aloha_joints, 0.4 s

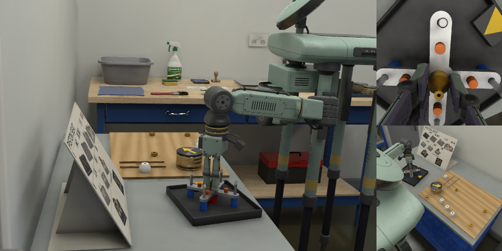R joints -99 103 83 91 -103 -96 38, 558 424 922, 0 0 -100, -52 -85 1, 24. Torso joints 618. Base. Camera 874 1636 1415, -18 -95 -25, -98 18 5
[-1.721, 1.796, 1.456, 1.584, -1.804, -1.683, 0.662, 0.20, 0.618, 0.000, 0.000, 0.000]

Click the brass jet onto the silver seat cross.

[-1.725, 1.777, 1.468, 1.599, -1.782, -1.667, 0.656, 0.12, 0.618, 0.000, 0.000, 0.000]
